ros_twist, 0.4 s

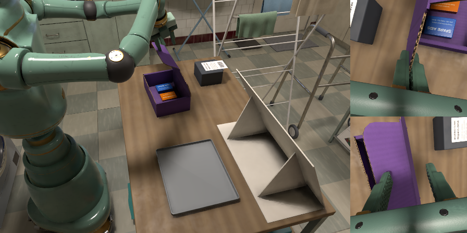R 591 -26 260, 28 27 -92, 95 2 30, 52. L 622 112 162, 27 -43 -86, -95 -1 -30, 2. Base. Camera 324 -924 726, 24 70 -68, 95 -32 0

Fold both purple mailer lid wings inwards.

right_twist: {linear: {x: 0.005, y: 0.000, z: -0.107}, angular: {x: 0.00, y: 0.00, z: 0.00}}
right_gripper: {position: 0.052}
left_twist: {linear: {x: 0.000, y: 0.000, z: 0.000}, angular: {x: 0.01, y: 0.00, z: -0.01}}
left_gripper: {position: 0.001}
cmd_vel: {linear: {x: 0.000, y: 0.000}, angular: {z: 0.000}}
